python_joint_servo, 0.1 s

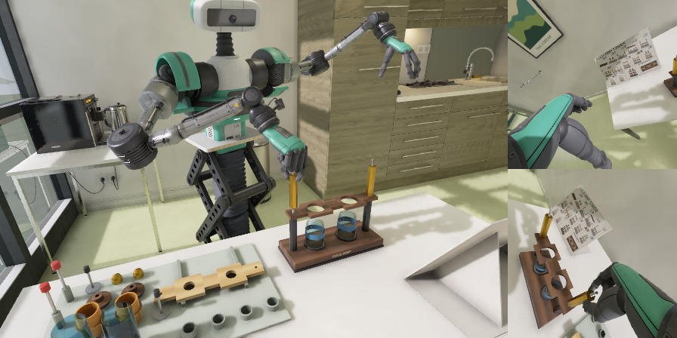R joints 53 47 -51 123 42 -82 45, 473 -114 1007, 2 0 -100, 97 26 2, 7, tips 16 32 124, 16 63 125, 6 45 63, -10 43 56, -22 42 51. L joints 88 98 -56 103 93 -81 6, 410 489 1205, 0 0 -100, -100 1 0, 96, tips 15 12 123, 21 -106 124, 4 -106 125, -13 -107 122, -28 -104 102. Torso joints 308. Base. Camera 952 -597 1309, -74 55 -38, 62 79 -5
right.servo_j([0.916, 0.826, -0.889, 2.141, 0.739, -1.435, 0.780])
right.gripper.move(0.007)
right.move_thumb(0.016, 0.032, 0.124)
right.move_index(0.016, 0.063, 0.125)
right.move_middle(0.006, 0.045, 0.063)
right.move_ring(-0.010, 0.043, 0.056)
right.move_little(-0.022, 0.042, 0.051)
left.servo_j([1.534, 1.705, -0.981, 1.799, 1.631, -1.407, 0.111])
left.gripper.move(0.096)
left.move_thumb(0.015, 0.012, 0.123)
left.move_index(0.021, -0.106, 0.124)
left.move_middle(0.004, -0.106, 0.125)
left.move_ring(-0.013, -0.107, 0.122)
left.move_little(-0.028, -0.104, 0.102)
torso.move(0.308)
base.move(0.000, 0.000, 0.000)

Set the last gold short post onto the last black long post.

right.servo_j([0.904, 0.827, -0.895, 2.139, 0.725, -1.422, 0.781])
right.gripper.move(0.000)
right.move_thumb(0.018, 0.051, 0.118)
right.move_index(0.019, 0.043, 0.118)
right.move_middle(0.006, 0.045, 0.064)
right.move_ring(-0.011, 0.043, 0.056)
right.move_little(-0.021, 0.042, 0.050)
